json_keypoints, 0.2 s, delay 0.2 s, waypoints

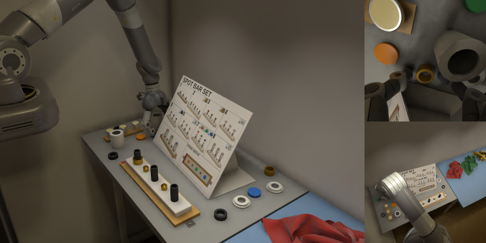R 572 184 26, 4 -13 -99, 95 30 0, 48, tips 0 -37 176, 30 124 157, 0 34 178, -30 124 157. Camera 76 -922 664, 43 78 -45, 87 -49 -2
{"arm": {"points": [567.5, 200.3, 145.0, 540.0, 174.0, 26.2, 604.9, 194.5, 26.1], "thumb": [0.0, -37.0, 176.3], "index": [30.3, 124.2, 156.7], "middle": [0.0, 34.4, 178.3], "ring": [-30.3, 124.4, 157.0]}}

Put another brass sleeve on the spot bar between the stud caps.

{"arm": {"points": [567.4, 200.3, 145.2, 547.9, 176.3, 26.3, 597.6, 192.5, 26.4], "thumb": [0.0, -32.4, 175.3], "index": [30.3, 123.2, 157.7], "middle": [0.0, 27.7, 177.3], "ring": [-30.3, 123.7, 157.6]}}
